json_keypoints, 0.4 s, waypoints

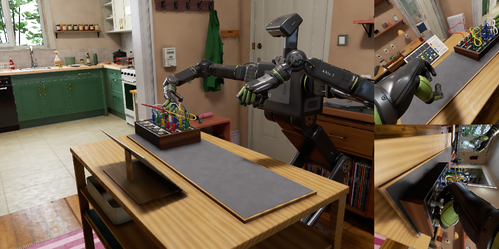R 547 -294 82, 71 12 -69, -18 98 0, 2, tips 15 35 105, 18 58 107, 7 45 63, -10 43 56, -22 42 51. L 444 209 204, 11 -26 -96, -93 33 -19, 12, tips 17 -27 107, 17 -66 108, 6 -43 74, -10 -40 66, -22 -39 59. Base. Camera 1173 1029 450, -48 -84 -27, -86 50 -3
{"right": {"points": [462.1, -308.9, 165.2, 549.4, -304.8, 82.2, 545.6, -283.4, 82.1], "thumb": [15.0, 34.8, 104.6], "index": [18.4, 58.0, 107.4], "middle": [6.5, 45.0, 62.9], "ring": [-9.9, 43.2, 55.9], "little": [-21.7, 41.6, 51.1]}, "left": {"points": [431.2, 240.4, 319.2, 429.2, 213.9, 201.0, 459.1, 203.4, 207.3], "thumb": [17.2, -27.4, 106.8], "index": [17.4, -66.4, 107.6], "middle": [6.5, -43.2, 74.4], "ring": [-10.1, -40.1, 66.4], "little": [-21.5, -38.9, 59.5]}, "base": [0.0, 0.0, 0.000]}

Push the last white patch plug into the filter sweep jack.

{"right": {"points": [461.9, -308.8, 164.1, 548.2, -304.0, 80.3, 544.6, -284.4, 80.1], "thumb": [19.5, 52.7, 96.2], "index": [22.4, 39.8, 96.8], "middle": [6.5, 45.0, 62.8], "ring": [-10.3, 42.8, 55.8], "little": [-20.6, 39.8, 51.8]}, "left": {"points": [434.9, 238.8, 318.1, 432.0, 213.4, 199.7, 463.0, 202.3, 206.1], "index": [17.3, -66.5, 107.5], "middle": [6.4, -43.2, 74.9], "ring": [-10.1, -39.9, 66.4], "little": [-21.4, -39.4, 59.7]}, "base": [0.1, -0.4, 0.001]}
